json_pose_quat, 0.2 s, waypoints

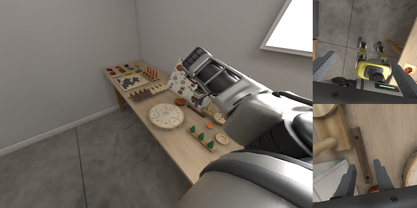R 398 -608 899, 0 -7 -100, -1 100 -7, 33. L 305 153 1414, 0 0 -100, 0 -100 0, 110. Base. Head -35 40. Camera 110 -48 1372, 63 -44 -64, -57 -82 0
{"right": {"position": [0.398, -0.608, 0.899], "rotation": [0.000, 0.004, -0.999, 0.035], "gripper": 0.033}, "left": {"position": [0.305, 0.153, 1.414], "rotation": [0.000, -1.000, 0.000, 0.000], "gripper": 0.110}, "base": [0.000, 0.000, 0.000], "head": [-0.609, 0.696]}

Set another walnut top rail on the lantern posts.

{"right": {"position": [0.408, -0.618, 0.872]}, "left": {"position": [0.305, 0.152, 1.414]}}
